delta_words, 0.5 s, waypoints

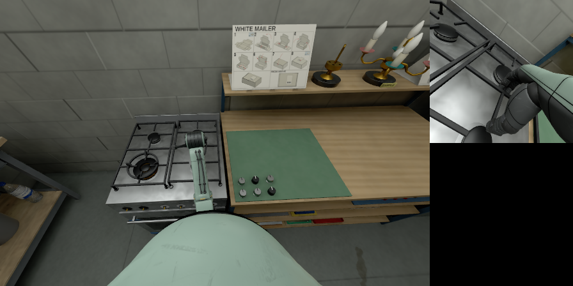R -106 697 526, -1 100 0, -5 0 100, 79, tips 21 6 149, 32 105 150, 8 105 150, -13 51 67. Base. Head -1 50. Camera 1641, 0 77 64, 100 0 0

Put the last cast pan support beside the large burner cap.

R down 10 near 1 tipaway 1 close 12t500500500i500501500m499500500r500499501 B500500500
